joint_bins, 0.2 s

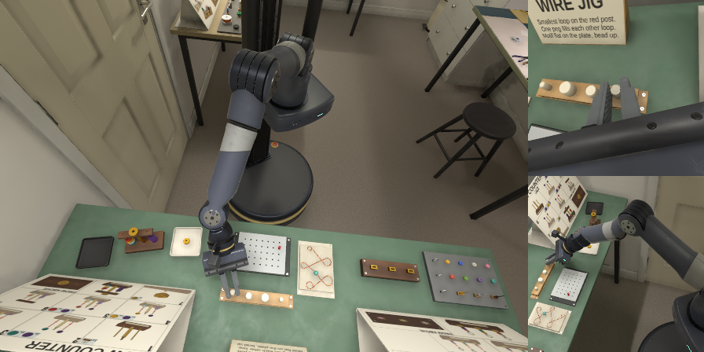R joints 52 72 58 76 29 78, 576 -496 57, 74 -18 -65, -24 -97 0, 14. Torso joints 546. Camera 680 -506 802, -43 30 -85, 50 86 6

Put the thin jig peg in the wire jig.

130 111 155 145 127 107 0 128
